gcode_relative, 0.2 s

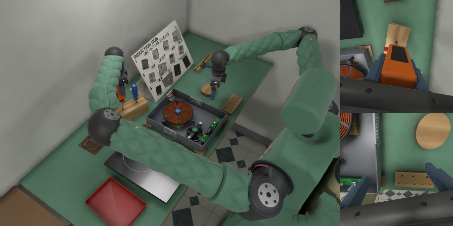R 578 -278 132, 0 0 -100, 39 -92 0, 110. L 896 100 211, 0 0 -100, 97 -22 0, 42. Base. Camera 1 787 1289, 42 -51 -75, -76 -64 0

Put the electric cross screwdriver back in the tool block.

T1 G91 G1 X0.0 Y0.0 Z0.0 A0.0 B0.0 C0.0 S110.0
T2 G91 G1 X0.0 Y-0.9 Z-22.5 A0.0 B0.0 C0.0 S31.8
